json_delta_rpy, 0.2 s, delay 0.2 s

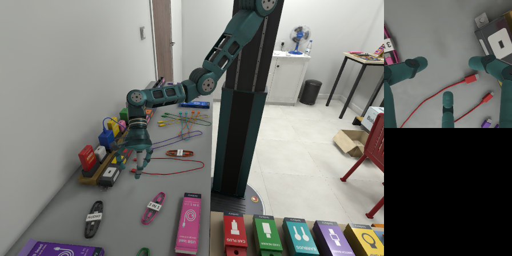R 497 -332 71, 22 -11 -97, -75 -65 -10, 69, tips 0 -42 150, 37 21 150, -37 21 150. Base. Camera 958 8 580, -82 -23 -53, -28 96 1

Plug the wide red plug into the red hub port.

{"arm": {"position": {"x": -22.9, "y": -7.2, "z": -23.1}, "rotation": {"roll": -8.0, "pitch": 3.0, "yaw": -5.3}, "grip": 0.27, "thumb": {"thumb_x": 0.0, "thumb_y": 5.0, "thumb_z": -2.8}, "index": {"index_x": -5.2, "index_y": -3.0, "index_z": -1.7}, "middle": {"middle_x": 5.5, "middle_y": -2.9, "middle_z": -1.7}}}
